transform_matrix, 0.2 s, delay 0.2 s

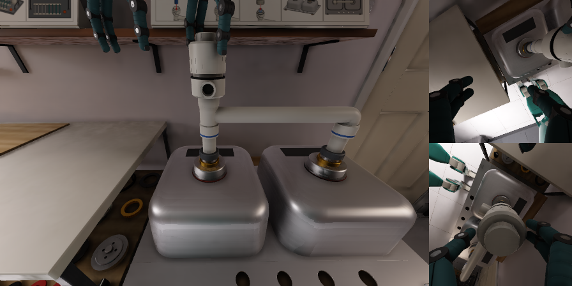R 554 14 290, -1 0 -100, 85 53 -1, 85, tips 0 -52 145, 12 51 146, -12 50 147. L 551 182 298, 0 0 -100, -49 -87 0, 93, tips 0 56 146, 12 -55 147, -12 -55 146. Base. Head 0 30. Camera 198 0 266, 87 0 -50, 0 -100 0
right matrix: -0.529 0.849 -0.007 0.554 0.849 0.529 0.001 0.014 0.005 -0.006 -1.000 0.290; gripper: 0.085; thumb: 0.000 -0.052 0.145; index: 0.012 0.051 0.146; middle: -0.012 0.050 0.147
left matrix: 0.873 -0.489 0.000 0.551 -0.489 -0.873 0.001 0.182 -0.001 -0.001 -1.000 0.298; gripper: 0.093; thumb: 0.000 0.056 0.146; index: 0.012 -0.055 0.147; middle: -0.012 -0.055 0.146
base: 0.000 0.000 0.000
head: 0.000 0.522

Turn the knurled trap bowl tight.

right matrix: -0.527 0.850 -0.008 0.554 0.850 0.527 0.001 0.014 0.005 -0.006 -1.000 0.289; gripper: 0.070; thumb: 0.000 -0.046 0.145; index: 0.012 0.041 0.146; middle: -0.012 0.041 0.146
left matrix: 0.872 -0.489 0.000 0.551 -0.489 -0.872 0.001 0.182 -0.001 -0.001 -1.000 0.297; index: 0.012 -0.054 0.147; middle: -0.012 -0.054 0.146
